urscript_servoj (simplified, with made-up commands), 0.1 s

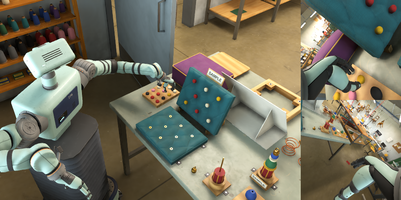R joints 55 120 -35 130 114 -66 60, 403 -354 312, 0 0 -100, 100 0 0, 81, tips 13 -10 103, 18 89 104, 3 90 105. L joints -1 59 16 101 60 -90 74, 415 579 67, 0 0 -100, -70 -71 0, 31, tips 13 -18 104, 18 -61 105, 4 -61 105. Torso joints 241. Base. Camera 863 -737 1255, -30 67 -68, 92 40 -1
right: servoj([0.9669, 2.0985, -0.6130, 2.2703, 1.9818, -1.1433, 1.0555])
right: rq_move(0)
right: set_thumb([0.013, -0.010, 0.103])
right: set_index([0.018, 0.089, 0.104])
right: set_middle([0.003, 0.090, 0.105])
left: servoj([-0.0169, 1.0289, 0.2737, 1.7695, 1.0525, -1.5681, 1.2993])
left: rq_move(158)
left: set_thumb([0.013, -0.018, 0.104])
left: set_index([0.018, -0.061, 0.105])
left: set_middle([0.004, -0.061, 0.105])
set_torso([0.241])
set_base([0.000, 0.000, 0.0000])

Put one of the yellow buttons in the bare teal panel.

left: servoj([-0.0116, 1.0016, 0.2454, 1.7430, 1.0030, -1.5226, 1.2815])
left: set_thumb([0.012, -0.018, 0.104])
left: set_middle([0.004, -0.062, 0.105])
set_base([0.000, 0.000, 0.0001])
